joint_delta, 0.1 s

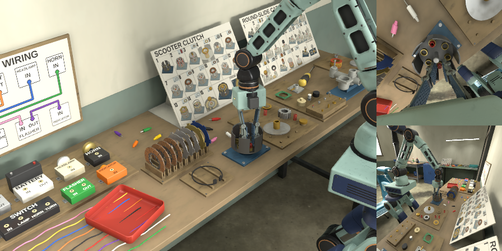R joints 8 28 11 117 2 42 41, 420 41 887, -13 11 -99, -65 -76 0, 18. Torso joints 355. Base. Camera -227 1211 1778, 52 -67 -53, -80 -60 -2

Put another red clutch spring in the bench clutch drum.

R500494500500501506500500 B500500500
